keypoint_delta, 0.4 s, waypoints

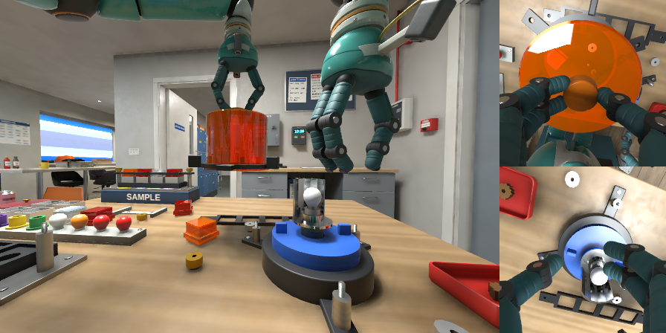R 136 -4 213, 1 100 1, -96 2 -28, 40, tips 0 -29 145, 12 28 147, -12 28 147. L -26 -121 378, 0 100 1, 100 0 6, 25, tips 0 21 145, 12 -20 146, -12 -22 146. Base. Camera 163, 0 3 100, 100 0 0

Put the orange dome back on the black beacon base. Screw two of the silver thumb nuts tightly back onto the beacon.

R587573384494501517504500476t500499500i500500500m500501500 L624508392485500496514500498t500480492i500515494m500516494 B500500500
